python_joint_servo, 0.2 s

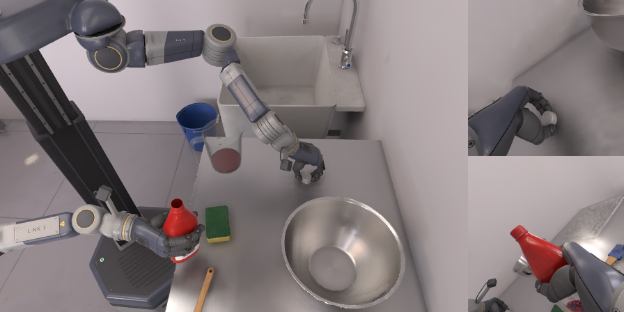R joints 26 41 -86 89 -24 -22 146, 541 134 166, 20 96 -21, 98 -19 7, 20, tips 18 26 124, 20 68 124, 3 53 128, -13 58 120, -27 66 109. L joints 64 77 -106 69 43 -58 81, 549 509 16, 1 0 -100, -57 -82 0, 23, tips 15 -27 124, 23 -65 125, 6 -65 125, -10 -40 60, -21 -40 54. Torso joints 667. Camera 906 17 793, -55 37 -75, 62 78 -8
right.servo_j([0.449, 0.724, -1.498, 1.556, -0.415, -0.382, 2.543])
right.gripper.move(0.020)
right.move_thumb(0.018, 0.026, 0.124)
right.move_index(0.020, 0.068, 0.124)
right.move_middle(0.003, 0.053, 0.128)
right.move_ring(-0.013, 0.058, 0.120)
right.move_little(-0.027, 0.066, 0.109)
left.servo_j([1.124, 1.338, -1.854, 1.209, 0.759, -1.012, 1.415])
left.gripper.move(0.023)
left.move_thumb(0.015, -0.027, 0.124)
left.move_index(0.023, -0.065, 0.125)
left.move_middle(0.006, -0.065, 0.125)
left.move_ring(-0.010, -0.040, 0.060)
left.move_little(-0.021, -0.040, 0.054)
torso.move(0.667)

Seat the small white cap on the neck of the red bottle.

right.servo_j([0.440, 0.668, -1.433, 1.559, -0.328, -0.365, 2.387])
right.gripper.move(0.005)
right.move_thumb(0.019, 0.064, 0.109)
right.move_index(0.020, 0.063, 0.123)
right.move_middle(0.005, 0.036, 0.119)
right.move_ring(-0.013, 0.056, 0.120)
left.servo_j([1.125, 1.337, -1.855, 1.209, 0.758, -1.011, 1.416])
left.gripper.move(0.008)
left.move_thumb(0.017, -0.046, 0.119)
left.move_index(0.022, -0.056, 0.123)
left.move_middle(0.006, -0.056, 0.122)
left.move_ring(-0.010, -0.041, 0.058)
left.move_little(-0.021, -0.040, 0.053)
